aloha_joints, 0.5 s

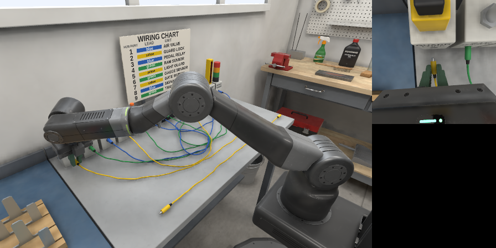R joints -44 69 28 -11 70 44, 702 468 48, 29 2 -96, 5 -100 0, 11. Torso joints 420. Base. Camera 16 627 556, 59 -63 -51, -72 -69 1
[-0.762, 1.210, 0.496, -0.199, 1.216, 0.763, 0.10, 0.420, 0.000, 0.000, 0.000]

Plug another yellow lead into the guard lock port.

[-0.758, 1.233, 0.449, -0.209, 1.248, 0.808, 0.00, 0.420, 0.000, 0.000, 0.000]
